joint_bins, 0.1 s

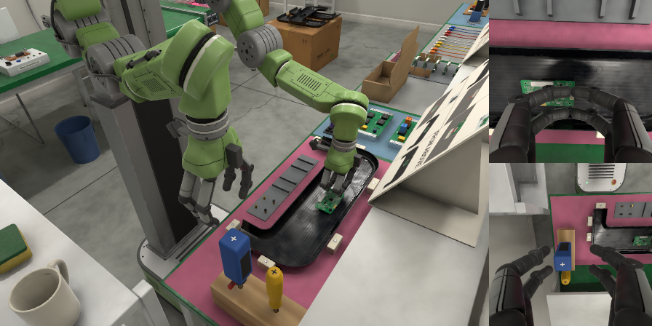R joints 12 -13 81 47 117 151 15, 496 -288 1059, 0 0 -100, -1 100 0, 60, tips 18 -38 147, 18 38 147, -18 38 147, -18 -38 147. L joints -11 22 8 51 150 99 71, 551 102 805, -1 0 -100, -1 100 0, 0, tips 18 7 129, 18 -6 129, -18 -9 131, -18 9 131. Torso joints 828. Base. Camera 798 -567 1477, -50 58 -64, 79 61 -7

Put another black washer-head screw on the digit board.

128 128 128 128 128 128 128 122 128 128 128 128 128 128 128 128 128 128 128 128 128 129 127 126 129 125 129 0 128 128 128 128 128 128 128 128 128 128 128 128 128 128 128 128
